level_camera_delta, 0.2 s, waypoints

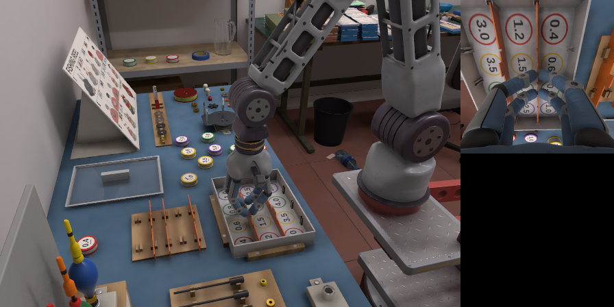R 35 547 637, -1 100 -1, -97 -2 -25, 0, tips 19 -7 146, 18 8 146, -18 8 146, -18 -7 145. Camera 583, 0 54 84, 100 0 0

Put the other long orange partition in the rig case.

R501502500499500501505t500497500i500502500m500502500r500497500
